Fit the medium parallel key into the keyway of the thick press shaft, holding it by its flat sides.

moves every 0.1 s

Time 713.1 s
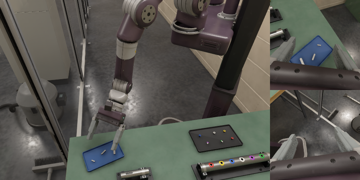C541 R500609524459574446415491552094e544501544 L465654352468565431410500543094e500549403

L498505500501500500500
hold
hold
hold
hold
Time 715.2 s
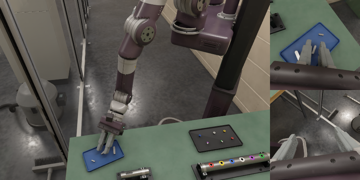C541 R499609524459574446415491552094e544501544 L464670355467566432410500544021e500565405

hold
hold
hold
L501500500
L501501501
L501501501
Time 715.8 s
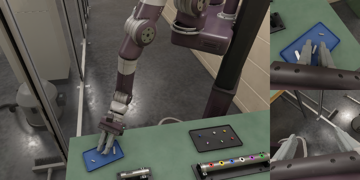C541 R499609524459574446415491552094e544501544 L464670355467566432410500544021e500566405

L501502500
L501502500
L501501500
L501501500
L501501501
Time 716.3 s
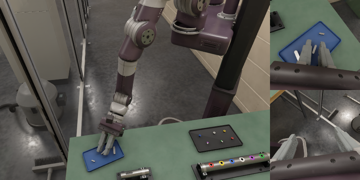C541 R499609524459574446415491552094e544501544 L464671354467565432410500544021e500567405

L502502501
L501499500
hold
L501499500
hold
hold
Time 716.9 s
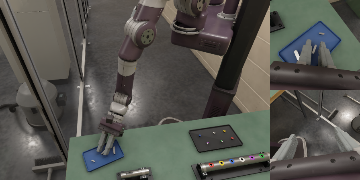C541 R499609524459574446415491552094e544501544 L464671355467566432410500544021e500567405

hold
L501498500
L501497500500500500495
L501496500
hold
hold
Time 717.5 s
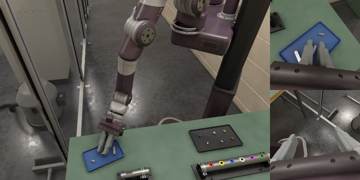C541 R499609524459574446415491552094e544501544 L464671354467566432410500544016e500566405

hold
L501499500500500500495
hold
L501499501500500500489
hold
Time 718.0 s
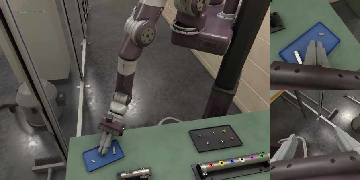C541 R499609524459574446415491552094e544501544 L464671354467566432410500544005e500566405

hold
hold
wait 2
L501491500500500499500
L501483500501501497500
L501482499504501491500
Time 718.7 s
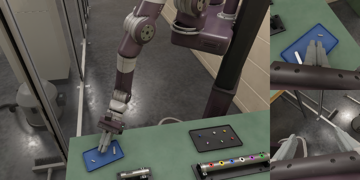C541 R499609523459574446415491552094e544501544 L464667355468567433410502545005e500562405

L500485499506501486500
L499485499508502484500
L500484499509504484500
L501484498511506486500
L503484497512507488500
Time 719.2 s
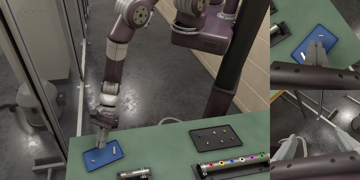C541 R499609524459574446415491552094e544501544 L463660354484582446417518552005e494547399

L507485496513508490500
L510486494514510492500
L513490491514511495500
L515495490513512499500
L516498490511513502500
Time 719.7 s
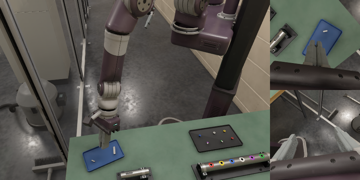C541 R499609524459574446415491552094e544501544 L468654350486594470430512571005e496535386

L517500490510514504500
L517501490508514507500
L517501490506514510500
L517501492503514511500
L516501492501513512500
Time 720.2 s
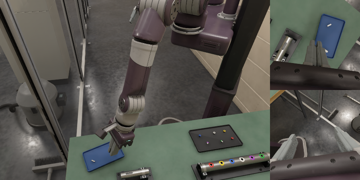C541 R499609524459574446415491552094e544501544 L477655345468594489451494587005e514540381

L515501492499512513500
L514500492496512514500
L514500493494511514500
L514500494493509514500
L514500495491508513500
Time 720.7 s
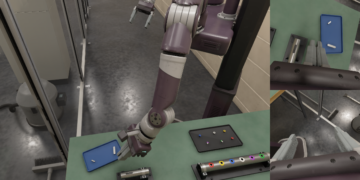C541 R499609523459574446415491552094e544501544 L484656341443582492473491596005e530551382

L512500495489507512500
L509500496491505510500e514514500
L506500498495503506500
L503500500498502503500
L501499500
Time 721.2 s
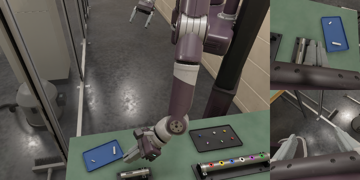C541 R500609523459574446415491552094e544501544 L488656339431571488482500598005e536557383

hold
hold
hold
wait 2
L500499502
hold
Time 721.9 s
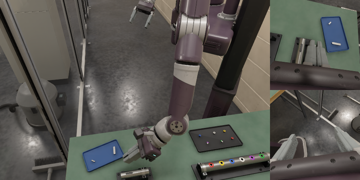C541 R500609523459574446415491552094e544501544 L487656339431571488482500598005e536557383

L500499501
hold
hold
L502500493500500497500
L502501486501500494500
L503503482501500492500
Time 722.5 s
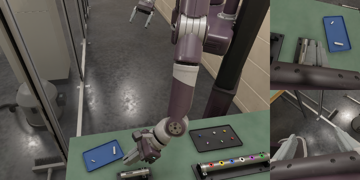C541 R500609524459574446415491552094e544501544 L488657336434574488483500598005e535557381

L503503481501500492500
L502504487
L501504495500500498500
L501503499
L501503501
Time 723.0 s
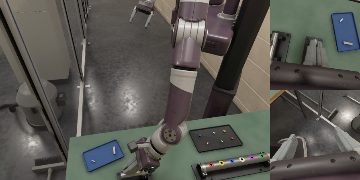C541 R500609523459574446415491552094e544501544 L488660330440579490483500599005e533558377

L501503501
L500503500
L499502501
L497501500
L496501500500500501500
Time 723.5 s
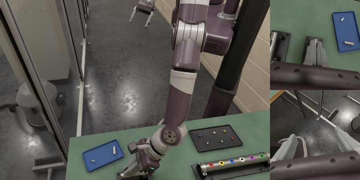C541 R500609524459574446415491552094e544501544 L488661330440579490483500599005e533560376

L496500500499500503500
L496501500499500505500
L496501500499500507500
L497503500499500508500
L498504500498501508500
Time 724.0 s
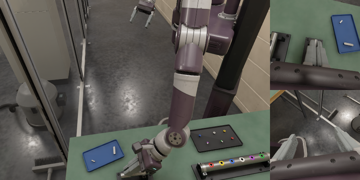C541 R500608524459574446415491552094e544501544 L488661330433573488483500598005e536563377

L500506501499501506500e505510498
L500507501500500503500e502506496
L500506501e500503498
hold
hold
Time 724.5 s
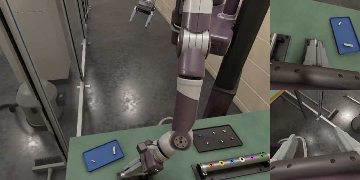C541 R500609524459574446415491553094e544501544 L488661330428568488483500599005e537565376

L500503501
L500500501500500499510
hold
hold
L501498501
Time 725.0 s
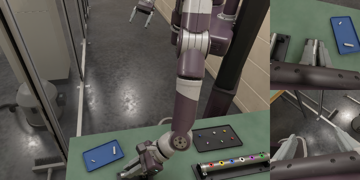C541 R499609523459574446415491552094e544501544 L488662330428569488483500599015e537565376

L502497501500500500506
L501495501
L500492501
hold
hold
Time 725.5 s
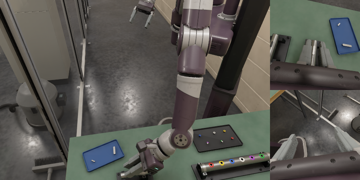C541 R500609523459574446415491552094e544501544 L488659330429569488483500599021e537563377

L501499501
hold
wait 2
L500499501500500500479
hold
hold
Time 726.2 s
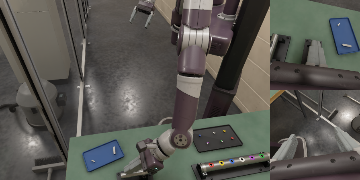C541 R500609523459574446415491552094e544501544 L488659330429569488483500599000e537563377

hold
L501500500
L500501500
L500502501
L501503501
L501504500
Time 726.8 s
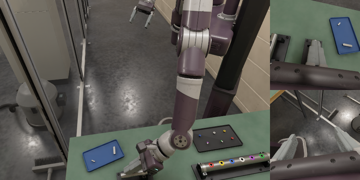C541 R500609524459574446415491552094e544501544 L488660330428569488483500599000e537564376

L501506500
L501507501
L501507501
hold
hold
hold
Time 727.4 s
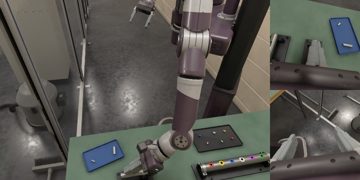C541 R500609524459574446415491552094e544501544 L488660330427568488484500599000e537565376

L501504501
L500501501
L500499501
L500494501500500499527
L501483501
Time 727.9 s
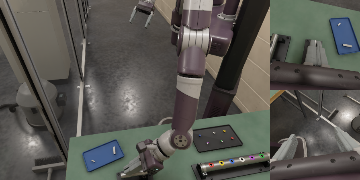C541 R499609523459574446415491552094e544501544 L488659330428569488483500599019e537563376

L504473504500500500540
L511467508500500500524
L517465513500500500527
L522468516
L523472518
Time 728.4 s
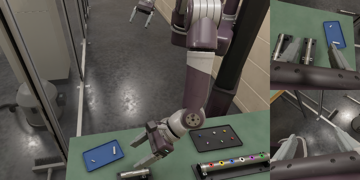C541 R500609524459574446415491552094e544501544 L496642336429569487482501598070e541546381

Re500500500 L519479515e511475504
Re501500500 L514486510e508481498
L507493505e504491498
L502497502e501498500
Le500500500
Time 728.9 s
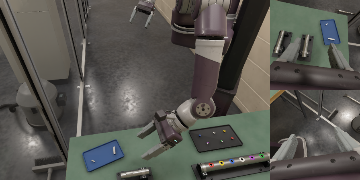C541 R500609523459574446415491552094e544501544 L501637339429569487483500599070e545538382

hold
hold
hold
L501499501
hold
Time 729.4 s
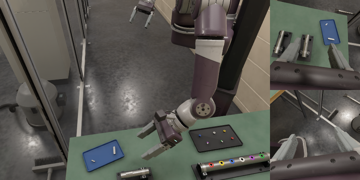C541 R500609523459574446415491552094e544501544 L501637340429569488483500599070e545538382

hold
hold
hold
hold
hold
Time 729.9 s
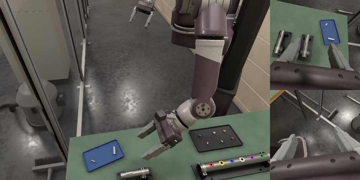C541 R500609523459574446415491552094e544501544 L501637340429569488483500599070e545538382

done
